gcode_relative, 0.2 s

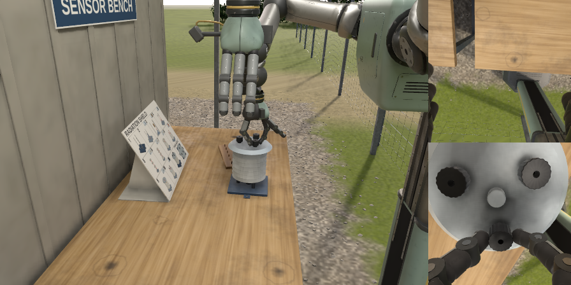R 432 -148 207, -4 -1 -100, -87 -49 4, 22, tips 0 -19 145, 23 103 129, 0 20 147, -23 102 129. L 448 354 496, 0 -1 -100, 0 -100 1, 126, tips 0 76 145, 23 -74 147, 0 -74 147, -23 -74 147. Base. Camera 396 996 660, 15 -91 -38, -99 -16 0

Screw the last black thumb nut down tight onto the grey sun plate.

T1 G91 G1 X-0.3 Y-0.5 Z0.5 A0.0 B0.0 C-22.8 S3.4
T1 M100 (thumb) 0.0 14.8 -7.8
T1 M100 (index) 0.0 -4.8 4.7
T1 M100 (middle) 0.0 -26.4 -14.5
T1 M100 (ring) 0.0 -4.7 4.3
